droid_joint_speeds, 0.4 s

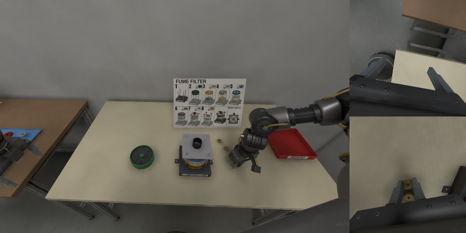R joints 89 59 -123 121 -60 -17 -36, 372 -390 878, 0 0 -100, -4 100 0, 25. L joints 109 57 -123 96 -73 9 21, 501 469 1012, 0 0 -100, 96 -28 0, 110. Torso joints 816. Base. Camera 130 -20 1516, 70 -17 -69, -24 -97 0

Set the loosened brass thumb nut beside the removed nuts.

[-0.02, -0.01, 0.00, -0.02, 0.01, 0.00, 0.00, 0.89, 0.00, 0.00, 0.00, 0.00, 0.00, 0.00, 0.00, 0.00, 0.000, 0.000, 0.000, 0.000]
